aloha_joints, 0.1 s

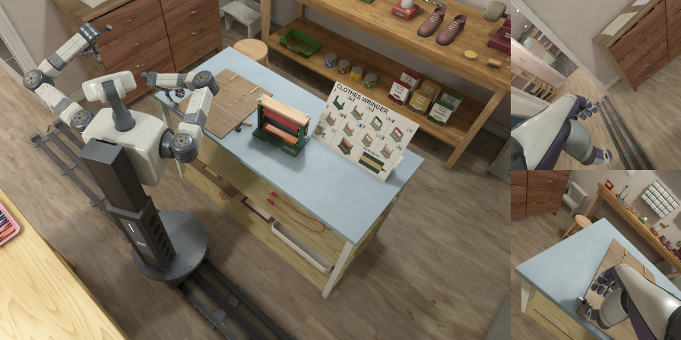R joints 97 -3 -108 84 64 -83 111, 563 92 908, 0 0 -100, 95 -32 0, 32, tips 15 23 124, 21 70 125, 4 70 125, -12 70 122, -27 73 109. L joints 103 69 -80 101 59 -110 80, 525 475 1115, -1 2 -100, -47 -88 -1, 74, tips 15 -2 124, 21 -91 125, 4 -91 125, -12 -91 122, -28 -93 108. Torso joints 657. Base. Camera -733 -769 2293, 56 17 -81, 29 -96 0
[1.803, 1.207, -1.402, 1.761, 1.027, -1.924, 1.404, 0.77, 0.015, -0.002, 0.124, 0.021, -0.091, 0.125, 0.004, -0.091, 0.125, -0.012, -0.091, 0.122, -0.028, -0.093, 0.108, 1.700, -0.045, -1.888, 1.464, 1.109, -1.457, 1.930, 0.33, 0.015, 0.023, 0.124, 0.021, 0.070, 0.125, 0.004, 0.070, 0.125, -0.012, 0.070, 0.122, -0.027, 0.073, 0.109, 0.657, 0.000, 0.000, 0.000]

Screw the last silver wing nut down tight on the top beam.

[1.803, 1.207, -1.402, 1.760, 1.027, -1.924, 1.404, 0.77, 0.015, -0.002, 0.124, 0.021, -0.091, 0.125, 0.004, -0.091, 0.125, -0.012, -0.091, 0.121, -0.028, -0.093, 0.108, 1.676, -0.041, -1.883, 1.464, 1.084, -1.462, 1.931, 0.33, 0.014, 0.023, 0.124, 0.021, 0.070, 0.125, 0.004, 0.070, 0.125, -0.012, 0.070, 0.122, -0.027, 0.073, 0.109, 0.657, 0.000, 0.000, 0.000]
